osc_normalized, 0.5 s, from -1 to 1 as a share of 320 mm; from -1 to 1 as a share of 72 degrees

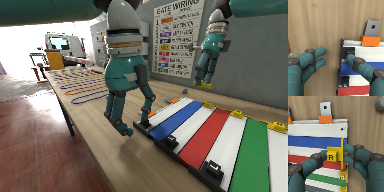R 553 -201 954, -18 20 -96, 66 -70 -27, 25, tips 0 -22 146, 12 20 146, -12 20 146. L 398 19 902, 6 -7 -100, 68 -73 9, 37, tips 0 28 145, 12 -26 147, -12 -26 147. Base. Head 0 24. Camera 199 0 1055, 91 0 -40, 0 -100 0

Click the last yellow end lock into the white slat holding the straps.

[0.064, 0.057, -0.132, -0.002, 0.005, 0.001, 0.85, 0.000, 0.000, 0.000, 0.000, -0.004, 0.000, 0.000, 0.000, 0.000, 0.075, 0.122, 0.093, 0.003, 0.008, 0.267, 0.43, 0.000, -0.001, 0.000, 0.000, 0.000, 0.000, 0.000, 0.000, 0.000, 0.000, 0.000, 0.000, 0.000, 0.000]
